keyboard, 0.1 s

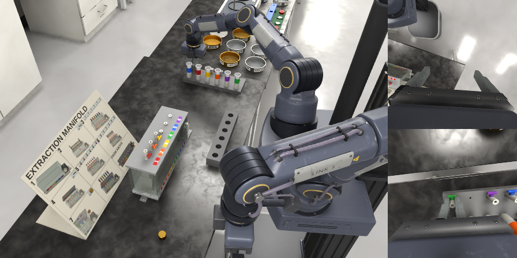R 2 1076 1478, 0 100 0, 94 0 -35, 12. L 81 683 353, 0 100 0, -8 0 -100, 110. Base. Camera 1115, 0 71 70, 100 0 0

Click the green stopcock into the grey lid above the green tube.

R> a1 r13 w1 x12
